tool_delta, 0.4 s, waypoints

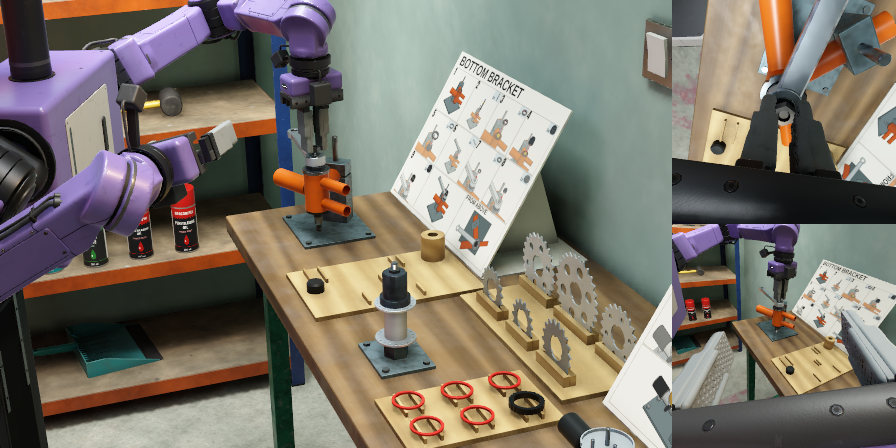R -196 431 1305, 26 7 96, 93 -29 -23, 94. L -61 605 1813, 0 100 0, 89 0 45, 16. Camera 1645, -1 38 92, 100 4 0

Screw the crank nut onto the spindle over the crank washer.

R500500500 L500501501501500620484
